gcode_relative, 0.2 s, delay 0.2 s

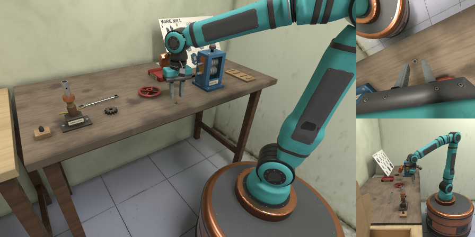R 327 375 844, 0 0 -100, -23 97 0, 32. Base. Camera -460 533 1257, 81 -18 -55, -18 -98 4

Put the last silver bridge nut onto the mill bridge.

G91 G1 X1.3 Y-0.8 Z-10.9 A0.0 B0.1 C-10.8 S31.8
